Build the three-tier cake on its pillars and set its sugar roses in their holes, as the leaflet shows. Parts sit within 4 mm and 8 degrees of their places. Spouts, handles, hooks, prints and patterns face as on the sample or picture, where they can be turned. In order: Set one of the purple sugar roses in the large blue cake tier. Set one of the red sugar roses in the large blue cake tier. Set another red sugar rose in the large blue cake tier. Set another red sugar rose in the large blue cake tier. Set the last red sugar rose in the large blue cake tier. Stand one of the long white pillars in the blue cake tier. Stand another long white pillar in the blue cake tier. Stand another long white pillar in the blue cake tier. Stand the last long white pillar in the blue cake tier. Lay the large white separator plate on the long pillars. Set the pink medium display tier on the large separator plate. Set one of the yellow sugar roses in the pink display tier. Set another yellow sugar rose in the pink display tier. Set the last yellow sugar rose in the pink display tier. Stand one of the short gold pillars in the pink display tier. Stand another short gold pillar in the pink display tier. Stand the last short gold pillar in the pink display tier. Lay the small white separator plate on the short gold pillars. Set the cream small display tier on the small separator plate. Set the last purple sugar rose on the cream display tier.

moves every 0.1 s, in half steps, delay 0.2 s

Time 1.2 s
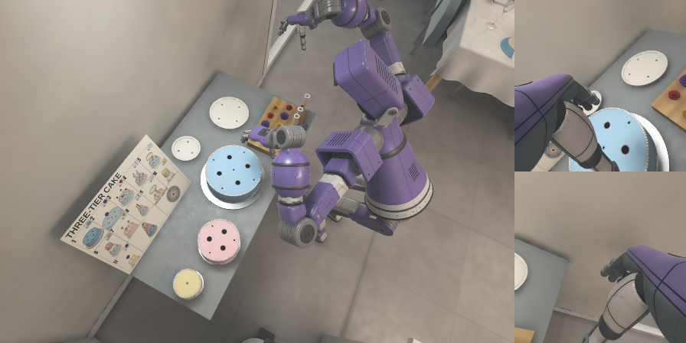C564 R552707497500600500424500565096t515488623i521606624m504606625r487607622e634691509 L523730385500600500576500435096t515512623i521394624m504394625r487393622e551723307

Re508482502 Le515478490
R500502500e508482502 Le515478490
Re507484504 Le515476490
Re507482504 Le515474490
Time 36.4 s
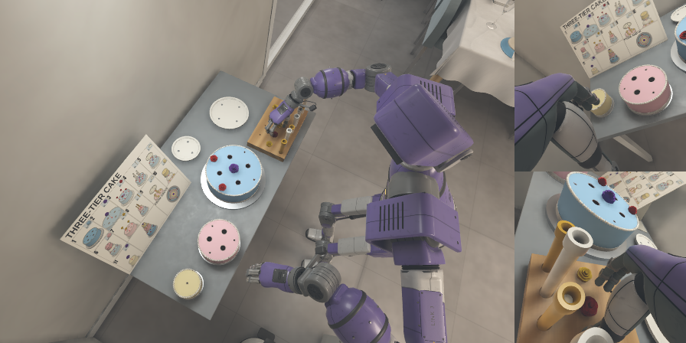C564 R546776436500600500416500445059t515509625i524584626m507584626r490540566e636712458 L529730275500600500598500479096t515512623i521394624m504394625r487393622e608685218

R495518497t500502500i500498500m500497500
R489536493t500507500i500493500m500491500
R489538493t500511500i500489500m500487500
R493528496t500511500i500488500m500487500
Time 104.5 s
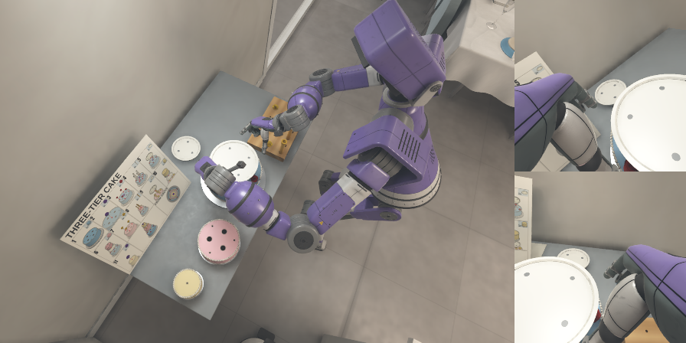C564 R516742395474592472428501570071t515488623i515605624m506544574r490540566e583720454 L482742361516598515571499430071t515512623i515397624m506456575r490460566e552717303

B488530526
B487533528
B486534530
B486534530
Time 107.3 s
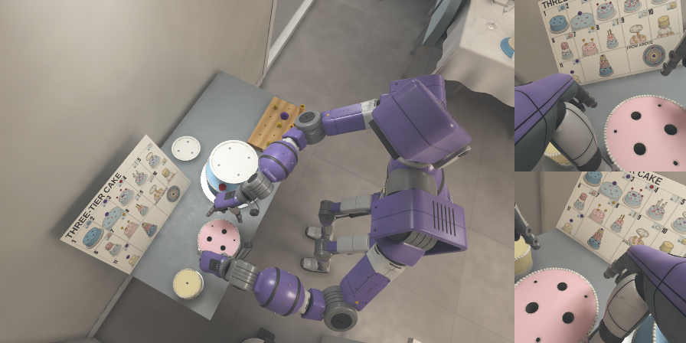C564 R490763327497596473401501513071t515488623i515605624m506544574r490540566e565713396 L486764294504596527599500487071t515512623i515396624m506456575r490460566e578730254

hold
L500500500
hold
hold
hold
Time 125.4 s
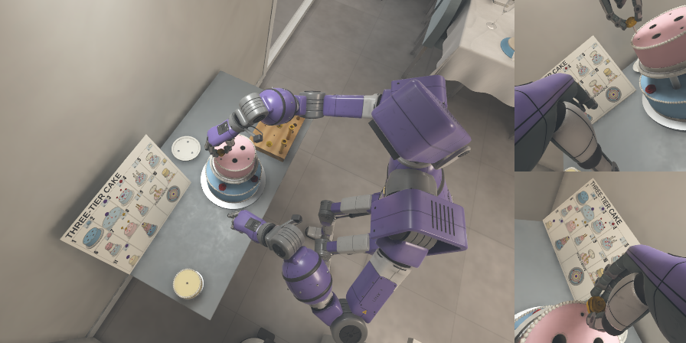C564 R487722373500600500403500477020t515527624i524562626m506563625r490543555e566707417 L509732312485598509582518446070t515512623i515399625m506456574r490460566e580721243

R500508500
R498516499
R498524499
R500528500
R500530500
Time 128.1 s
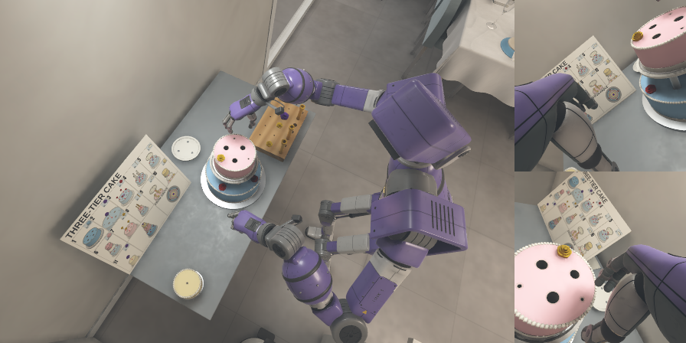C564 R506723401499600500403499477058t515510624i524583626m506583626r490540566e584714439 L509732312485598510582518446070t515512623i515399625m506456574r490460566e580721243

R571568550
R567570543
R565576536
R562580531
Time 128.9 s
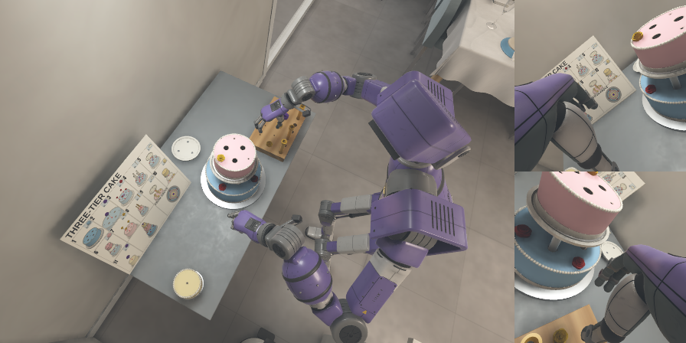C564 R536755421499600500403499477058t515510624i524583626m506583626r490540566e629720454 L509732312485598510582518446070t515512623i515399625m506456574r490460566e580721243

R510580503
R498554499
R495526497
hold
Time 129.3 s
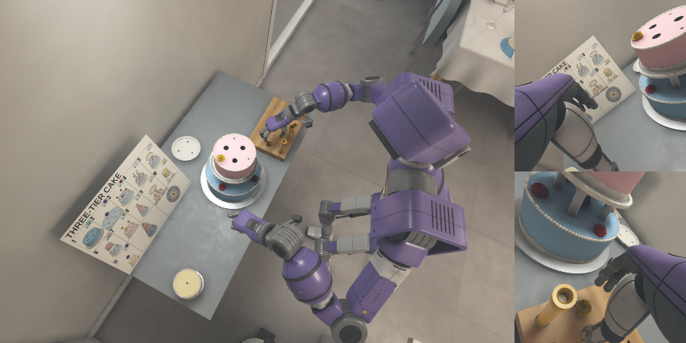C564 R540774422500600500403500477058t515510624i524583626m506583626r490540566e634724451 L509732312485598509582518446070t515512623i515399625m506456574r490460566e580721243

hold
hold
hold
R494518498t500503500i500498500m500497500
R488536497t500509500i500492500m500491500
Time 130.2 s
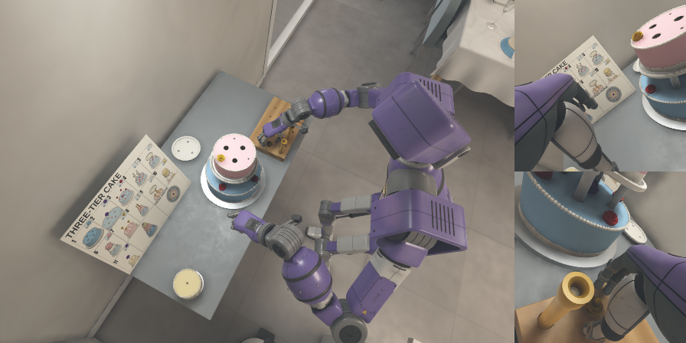C564 R538782422500600500403500477043t515517624i524576626m506575626r490540566e633727449 L509732312485598509582517446070t515512623i515399625m506456574r490460566e580721243

Rt500508500i500493500m500495500
R502500501t500502499i499496499m500497499
R500482500t501506498i499494498m500494498r500500497
R500462500t501509497i499494498m500493497
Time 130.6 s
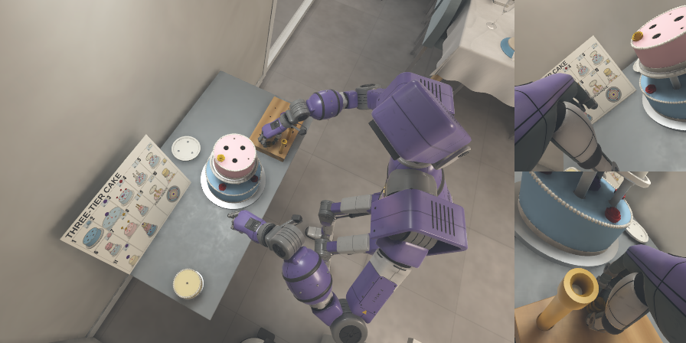C564 R537783421500600500403500477023t515527625i524565626m506565626r490540566e632728448 L509732312485598509582518446070t515512623i515399625m506456574r490460566e580721243

R500440500t501511497m500495498r500500497
R499426498500498500500t501512497i499494499m500494498r500500497
R492408490500496500500r500500497
R488398482500494500500r500500497
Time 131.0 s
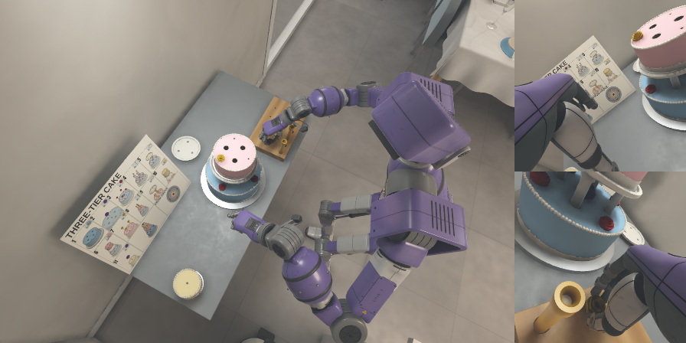C564 R538774421500600500403500477021t515527624i524563625m507563625r490540563e631724451 L509732312485598509582518446070t515512623i515399625m506456574r490460566e580721243

R484398473500494500500
R479402461500494500500i499494498m499494498r500501497
R474404452499494498500
R471412447499492498500
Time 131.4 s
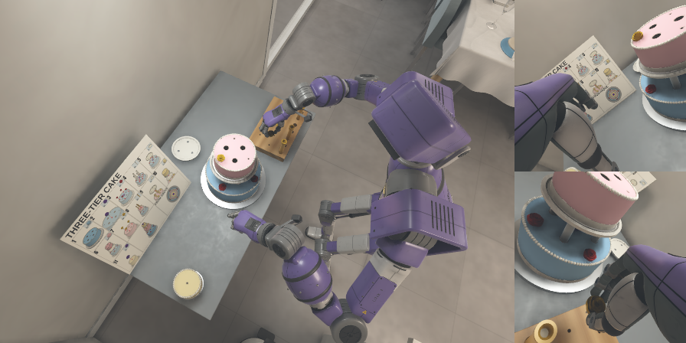C564 R535752417499600500404500473021t515527624i524563626m507563625r490540559e622720454 L509732312485598509582517446070t515512623i515399625m506456574r490460566e580721243

R465418437500492500500r500501498
R462424432500492500500
R461430428500494500500
R459432423500494500500
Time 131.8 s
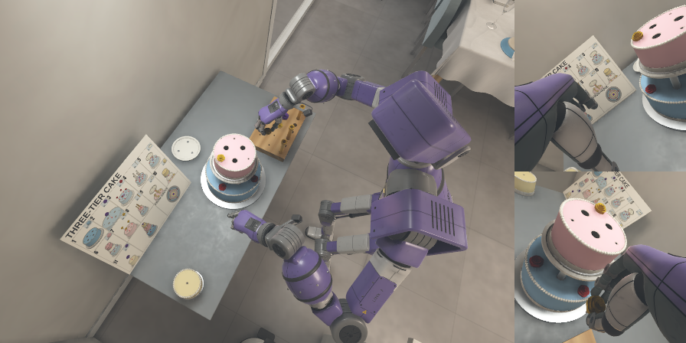C564 R528733404500600500405500468021t515527624i524563626m506563625r490542556e603719449 L509732312485598509582517446070t515512623i515399625m506456574r490460566e580721243

R456440418500494500500
R454452417499494502500
R457472422499494502500
R463492430498494499500
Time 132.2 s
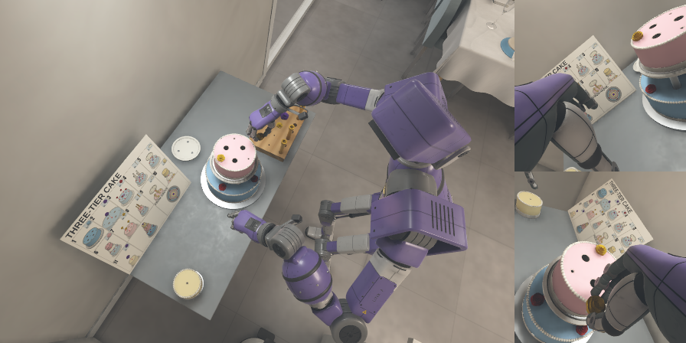C564 R519720387501600500407501463021t515527624i524563626m506563625r490542556e583714437 L509732312485598509582517446070t515512623i515399625m506456574r490460566e580721243

R478518459
R490532483
R497526495499500502500
R500510500
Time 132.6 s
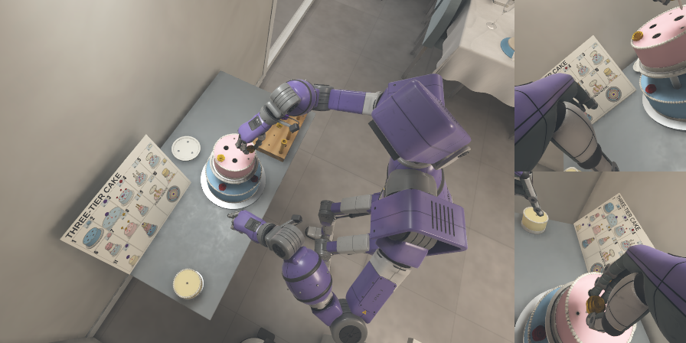C564 R512720375501600500408501460021t515527624i524563626m506563625r490542556e577714429 L509732312485598509582517446070t515512623i515399625m506456574r490460566e580721243

hold
hold
R498508499
R498516499
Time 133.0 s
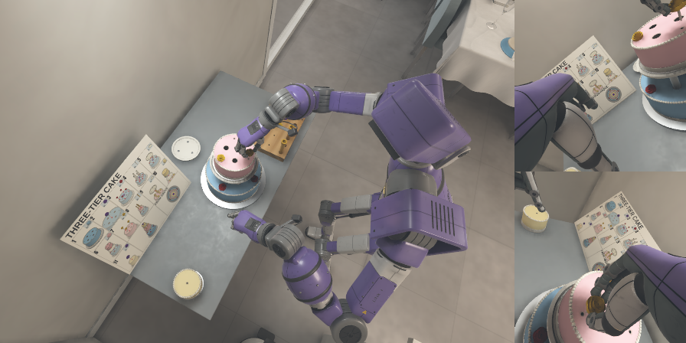C564 R512722375500600500408500460021t515527624i524563626m506563625r490542556e577715430 L509732312485598509582518446070t515512623i515399625m506456574r490460566e580721243

R498524499
R500528500
R500530500
R500530500
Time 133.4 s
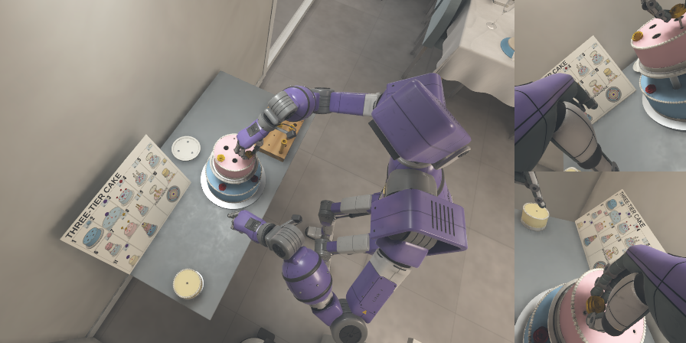C564 R512727375500600500408500460021t515527624i524563626m506563625r490542556e579717430 L509732312485598509582517446070t515512623i515399625m506456574r490460566e580721243

R500528500
R500524500t500511497r500501500
hold
hold
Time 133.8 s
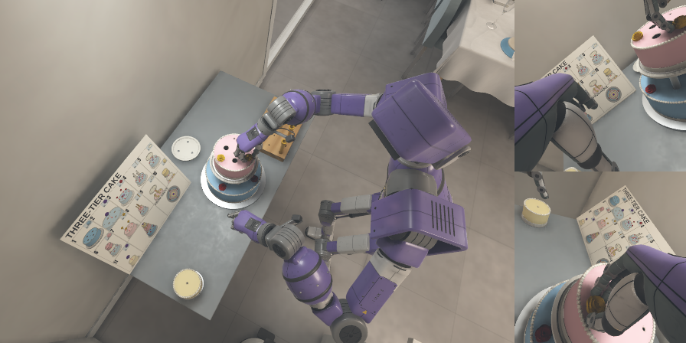C564 R512731375500600500408500460021t515527624i524563626m506562625r490542556e581719430 L509732312485598509582517446070t515512623i515399625m506456574r490460566e580721243

hold
Rt500506499i500497499m500497499
R500502500t501500500i500500501m500499500
Rt500499500i500501500m500501500
R500498500t500499500i500502500m500502500
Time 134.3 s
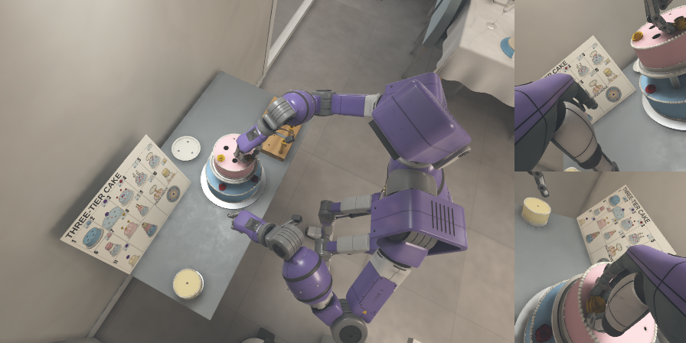C564 R511732375500600500408500460021t515526624i524563625m506562625r490543556e581719430 L509732312485598509582518446070t515512623i515399625m506456574r490460566e580721243

R502478501t500498500i500503500m500503500
R503456503t500498500i500503500m500503500
R512442518500502500500t500492500i500510500m500510500r500498504
R523444537500504500500t500487500i500515500m500515500r500499505
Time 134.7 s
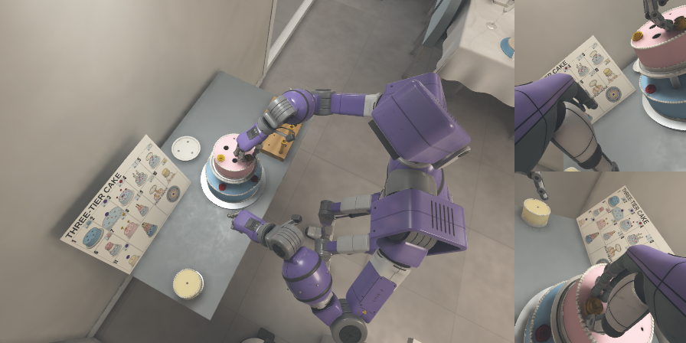C564 R512728375500600500408500460026t515524624i524565626m506565626r490543556e581718430 L509732312485598509582517446070t515512623i515399625m506456574r490460566e580721243

R537470564500508500500t500487500i500515500m500515500r500499505
R548506583501510498500t500492500r500499506
R554532591501510498500t500497500
R551542586500510500500r500499504
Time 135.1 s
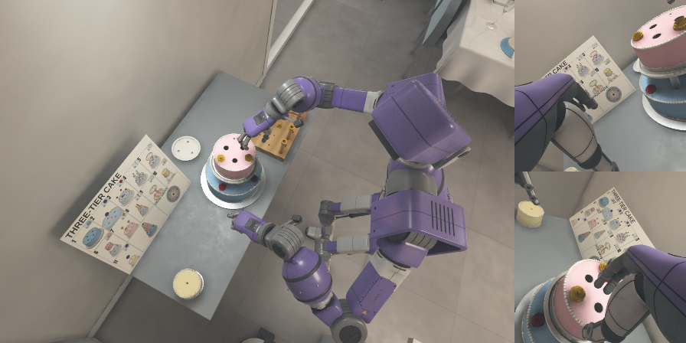C564 R519721388500600500406500465057t515510624i524582626m506582626r490541562e586716439 L509732312485598510582518446070t515512623i515399625m506456574r490460566e580721243

R550550584500512500500
R548554583500512500500
R548556583501512498500
R547558579501512498500
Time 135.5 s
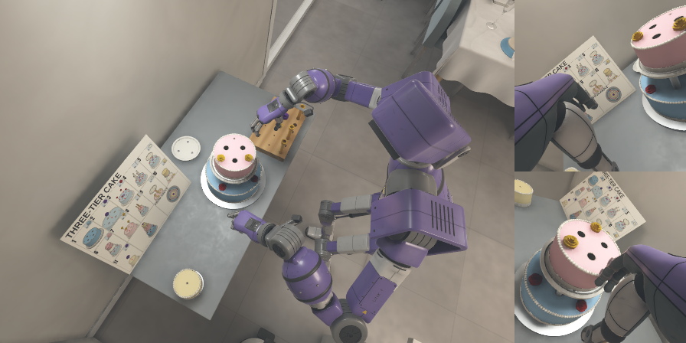C564 R531731406500600500404499473058t514510624i524583626m506583626r490540566e608718451 L509732312485598510582518446070t515512623i515399625m506456574r490460566e580721243

R545562578500512500500
R545566578502510501500
R544564576502510501500
R543570578501512498500
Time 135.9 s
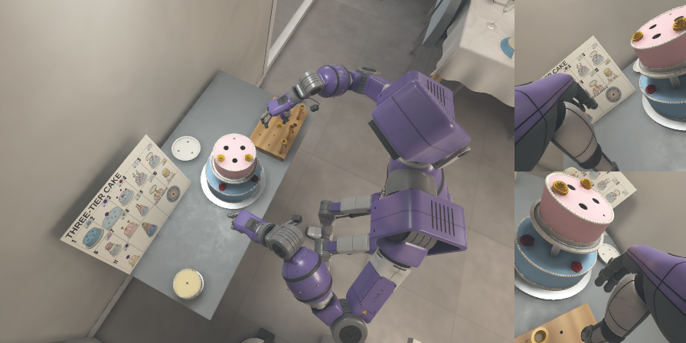C564 R541744423500600500402500481058t515510624i524583626m506583626r490540566e630714458 L509732312485598510582518446070t515512623i515399625m506456574r490460566e580721243

R542572575501512498500
R539576571500510500500
R534582567500510500500
R526582557500510500500
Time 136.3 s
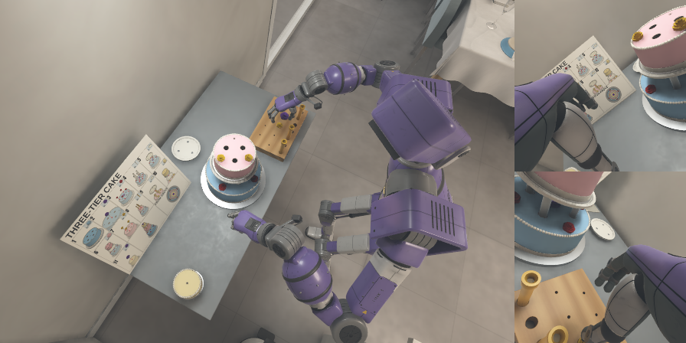C564 R548758438500600500401500489058t515510624i524583626m506583626r490540566e643709460 L509732312485598510582518446070t515512623i515399625m506456574r490460566e580721243

R511572536
R498552514
R495528503
hold
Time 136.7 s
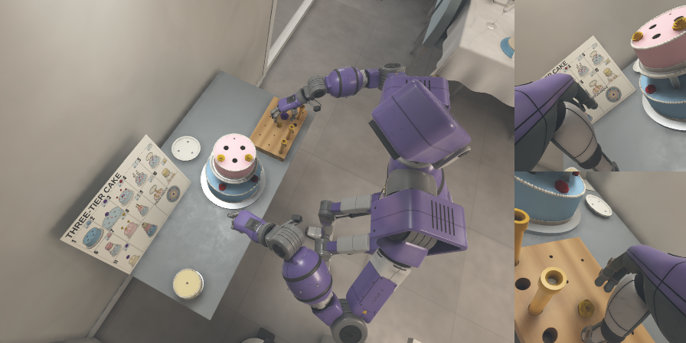C564 R552775448500600499400500494058t515510624i524583626m506583626r490540566e649712458 L509732312485598509582518446070t515512623i515399625m506456574r490460566e580721243

hold
R500500500
R500504500t500503500i500498500m500497500
R494518498t500509500i500492500m500491500
R490534497t500512500i500489500m500488500
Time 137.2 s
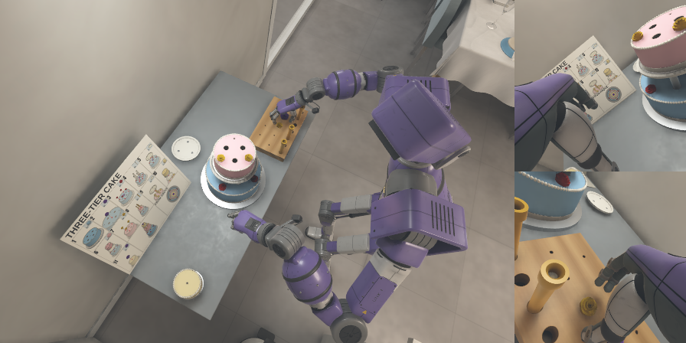C564 R552776448500600500400500494058t515510624i524583626m506583626r490540566e649713457 L509732312485598509582518446070t515512623i515399625m506456574r490460566e580721243

R490534499t500511500i500488500m500487500
R492526500t500510500i500487500m500487500
R496514499t500510500i500493500m500494500
Rt500509500i500493499m500495499
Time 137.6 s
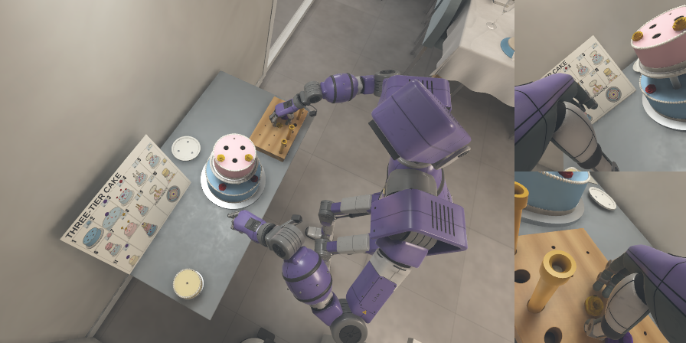C564 R550782448500600499400500494033t515522624i524571626m506569626r490540566e646717455 L509732312485598509582517446070t515512623i515399625m506456574r490460566e580721243

Rt501502499i499496499m500496499
R500500500t501505498i499494498m500494498r500500497
R500484500t501509497i499493498m500493497
R500462500i499495499m500495498r500500497
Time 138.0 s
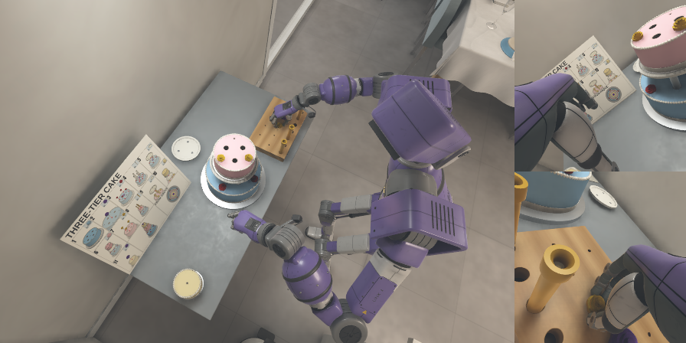C564 R550783448500600500400500494022t515527625i524564626m506563626r490540566e646718455 L509732312485598509582518446070t515512623i515399625m506456574r490460566e580721243

R495444497t501511497i499494499m500494498r500500497
R489432489r500500497
R474420474r500500497
R461420461r500500497
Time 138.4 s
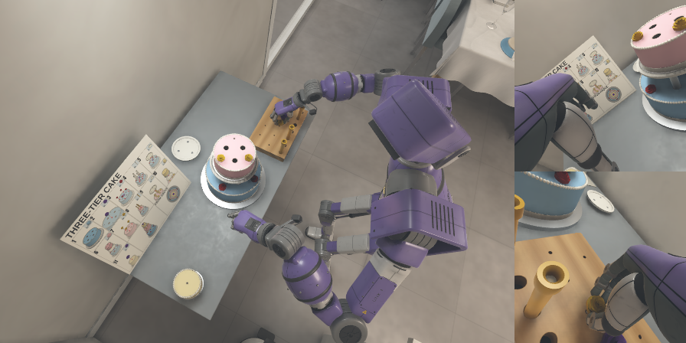C564 R549774447500600500400500494020t515527624i524563626m506562625r490540562e646713458 L509732312485598509582518446070t515512623i515399625m506456574r490460566e580721243

R451422452
R448424447r500501498
R445426444
R445430444500500500500
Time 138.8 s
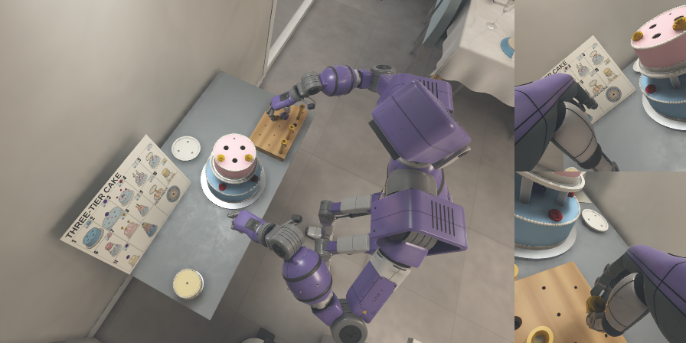C564 R541757438500600500400500494020t515527624i524563626m506562625r490540558e635715458 L509732312485598509582517446070t515512623i515399625m506456574r490460566e580721243

R441430441t500510498r500501499
R441432441
R439434440
R440436438t500511497r499501499
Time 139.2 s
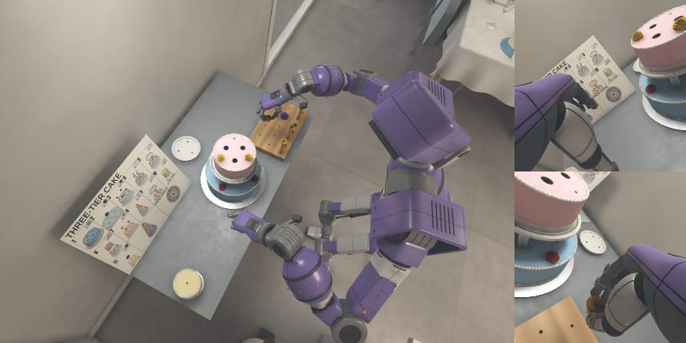C564 R529742426500600500400500494020t515527624i524563626m506562625r490542557e615718454 L509732312485598509582517446070t515512623i515399625m506456574r490460566e580721243

R438438438
R438440438
R439444436
R437448435
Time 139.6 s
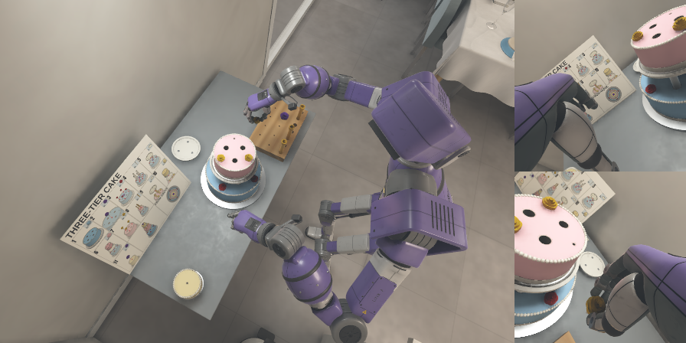C564 R517729414500600500400500494020t515527624i524563626m506562625r489543556e599717447 L509732312485598509582517446070t515512623i515399625m506456574r490460566e580721243

R440464438
R445480444
R464508463
R484526483
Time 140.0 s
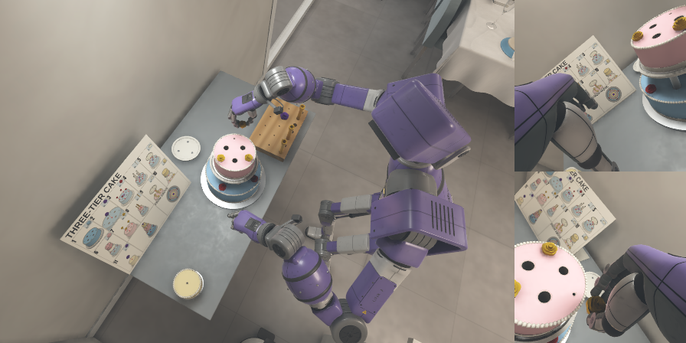C564 R502718399501600500400501494020t515527624i524563626m506562625r489543556e577710433 L509732312485598509582517446070t515512623i515399625m506456574r490460566e580721243

R497524497
hold
hold
hold
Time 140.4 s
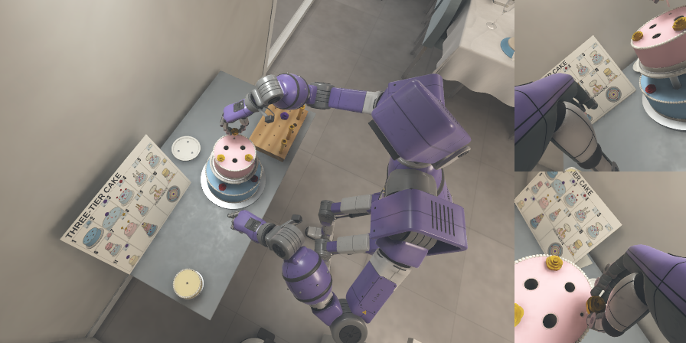C564 R498722395500600500400500494020t515527624i524563626m506562625r489543556e577712432 L509732312485598509582517446070t515512623i515399625m506456574r490460566e580721243

R500508500
R498516499
R498524499
R501526498
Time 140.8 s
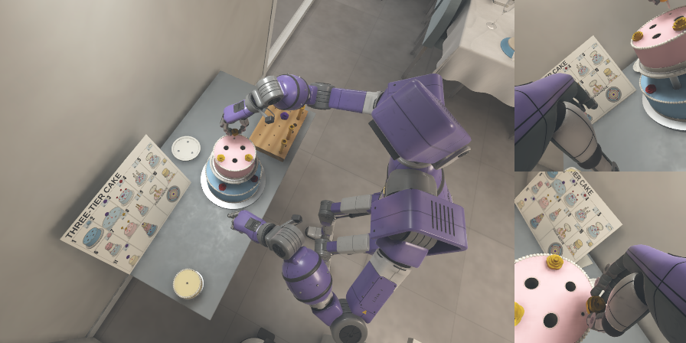C564 R498724395500600500400500494020t515527624i524563626m506562625r489543556e577713432 L509732312485598509582517446070t515512623i515399625m506456574r490460566e580721243

R500530500
R499530502
R499530502
R500524500
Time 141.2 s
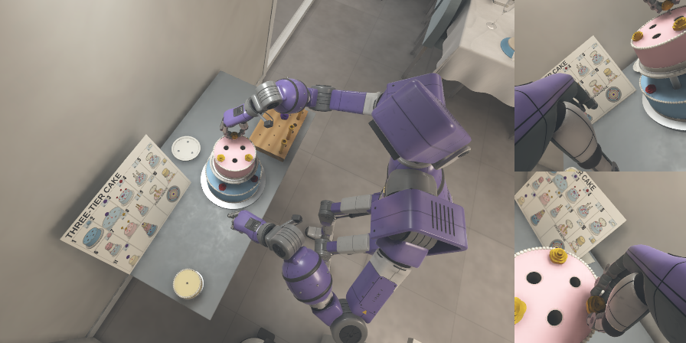C564 R498729395500600500400500494020t515527624i524563626m506562625r489543556e579715431 L509732312485598509582518446070t515512623i515399625m506456574r490460566e580721243

R500514500
hold
hold
Rt500505499i500497499m500497499
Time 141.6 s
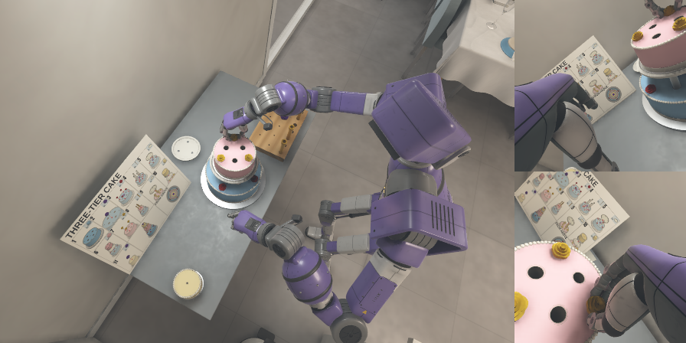C564 R498732395500600500400500494020t514527624i524563626m506562625r489543556e580717431 L509732312485598509582518446070t515512623i515399625m506456574r490460566e580721243

R500502500t500501500i500499500m500499500
Rt500499500i500501500m500501500
R500498500t500499500i500502500m500502500
R502480501t500498500i500503500m500503500
R503460503t500497500i500503500m500503500
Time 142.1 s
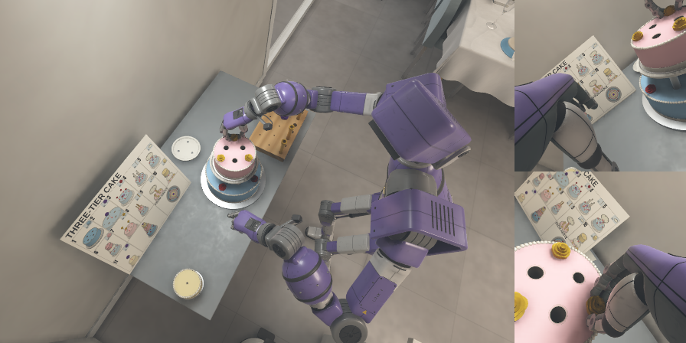C564 R498731395500600500400500494024t514525624i524564626m506563625r489543556e580716431 L509732312485598509582517446070t515512623i515399625m506456574r490460566e580721243

R521452508500496500500t500492500i500511500m500511500r500499504
R544458514500490500500t501487500i500515500m500515500r500499505
R570480525500482500500t501483501i500518500m500518500r501499505
R589508530501478498500t501489501r501499505
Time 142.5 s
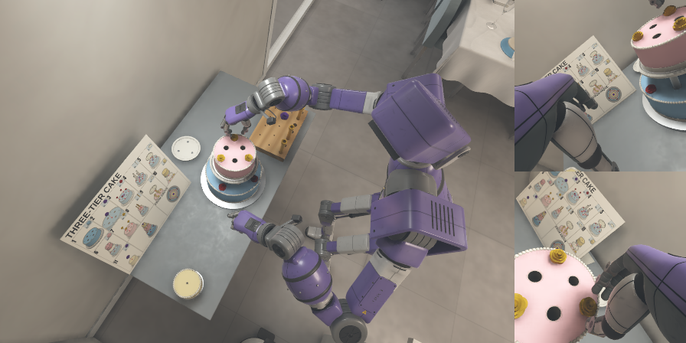C564 R503723397500600500400500490042t514517624i524574626m506574626r489542559e580714434 L509732312485598510582518446070t515512623i515399625m506456574r490460566e580721243

R599526533501474498500t500495500r500499505
R597536532500472500500r500499504
R593542531498472499500m500501500
R591546531499472498500
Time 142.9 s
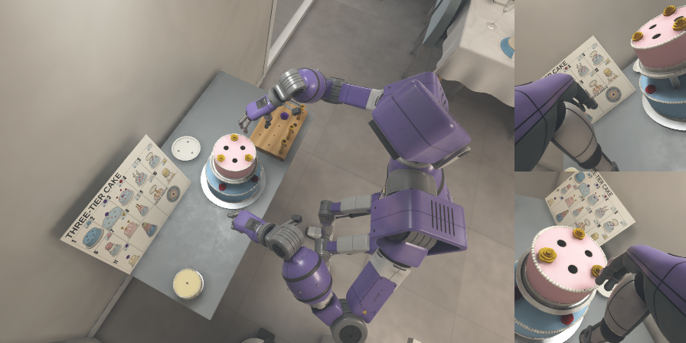C564 R523727404499600501404499472064t515507625i524586626m506586625r490541565e598718446 L509732312485598510582518446070t515512623i515399625m506456574r490460566e580721243

R590552528501472498500
R586560527501474498500
R572568524499478498500
R557574519499480498500
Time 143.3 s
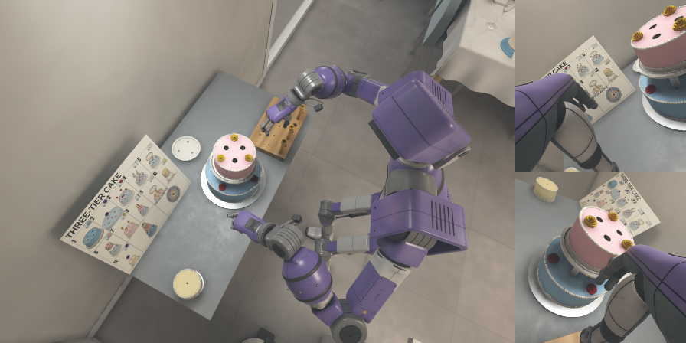C564 R540736409499600500411500455064t515507624i524586626m506586625r490540566e617718454 L509732312485598510582518446070t515512623i515399625m506456574r490460566e580721243

R534568511
R513550506500496500500
R501526502
R500510500
